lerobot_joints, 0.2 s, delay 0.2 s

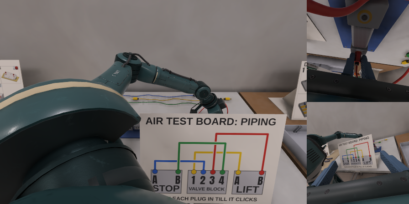R joints -1 50 31 111 -45 86 -44, 353 -298 335, 20 98 -10, 96 -21 -16, 110. L joints 78 54 -101 85 95 -28 -16, 597 247 70, 51 -42 -75, 66 75 2, 17. Torso joints 505. Base. Head 55 40. Camera 78 70 543, 43 63 -64, 82 -57 0
{"right_j1.pos": -1.3, "right_j2.pos": 50.3, "right_j3.pos": 31.5, "right_j4.pos": 111.2, "right_j5.pos": -44.5, "right_j6.pos": 86.2, "right_j7.pos": -43.8, "right_grip.pos": 100, "left_j1.pos": 78.4, "left_j2.pos": 53.9, "left_j3.pos": -101.4, "left_j4.pos": 84.7, "left_j5.pos": 94.9, "left_j6.pos": -27.8, "left_j7.pos": -16.4, "left_grip.pos": 16, "t1.pos": 504.9, "forward.pos": 0.0, "left.pos": 0.0, "turn_left.pos": 0.0, "pan.pos": 55.5, "tilt.pos": 39.9}

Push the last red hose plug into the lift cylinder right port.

{"right_j1.pos": -1.3, "right_j2.pos": 50.3, "right_j3.pos": 31.5, "right_j4.pos": 111.2, "right_j5.pos": -44.5, "right_j6.pos": 86.3, "right_j7.pos": -43.8, "right_grip.pos": 100, "left_j1.pos": 78.6, "left_j2.pos": 53.8, "left_j3.pos": -101.3, "left_j4.pos": 84.7, "left_j5.pos": 94.8, "left_j6.pos": -28.2, "left_j7.pos": -16.2, "left_grip.pos": 27, "t1.pos": 505.3, "forward.pos": 0.0, "left.pos": 0.0, "turn_left.pos": 0.0, "pan.pos": 55.4, "tilt.pos": 39.9}
